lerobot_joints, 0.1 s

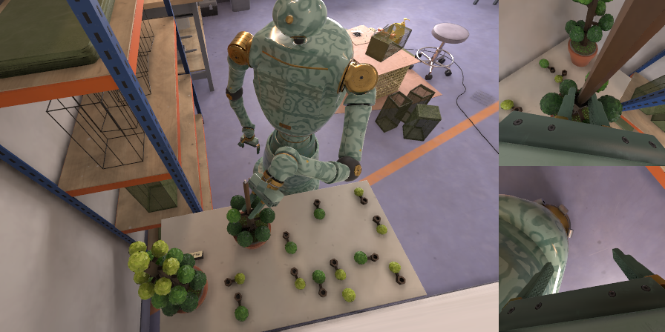R joints 2 24 -81 42 -15 -19 -73, 27 -284 341, 0 1 -100, -1 -100 -1, 110. L joints 60 18 -37 101 59 -100 -125, 650 90 950, 68 -27 -68, -36 -93 1, 24. Torso joints 247. Base. Camera 919 287 1715, -46 -31 -83, -49 87 -5
{"right_j1.pos": 2.2, "right_j2.pos": 24.4, "right_j3.pos": -81.1, "right_j4.pos": 42.1, "right_j5.pos": -15.2, "right_j6.pos": -19.5, "right_j7.pos": -73.4, "right_grip.pos": 100, "left_j1.pos": 59.9, "left_j2.pos": 17.8, "left_j3.pos": -37.4, "left_j4.pos": 101.1, "left_j5.pos": 58.5, "left_j6.pos": -99.5, "left_j7.pos": -125.3, "left_grip.pos": 22, "t1.pos": 246.9, "forward.pos": 0.0, "left.pos": 0.0, "turn_left.pos": 0.0}

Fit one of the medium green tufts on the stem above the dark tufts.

{"right_j1.pos": 2.2, "right_j2.pos": 24.4, "right_j3.pos": -81.2, "right_j4.pos": 42.0, "right_j5.pos": -15.1, "right_j6.pos": -19.4, "right_j7.pos": -73.4, "right_grip.pos": 100, "left_j1.pos": 59.1, "left_j2.pos": 18.0, "left_j3.pos": -37.9, "left_j4.pos": 100.6, "left_j5.pos": 57.4, "left_j6.pos": -97.9, "left_j7.pos": -126.0, "left_grip.pos": 15, "t1.pos": 247.0, "forward.pos": 0.0, "left.pos": 0.0, "turn_left.pos": 0.0}
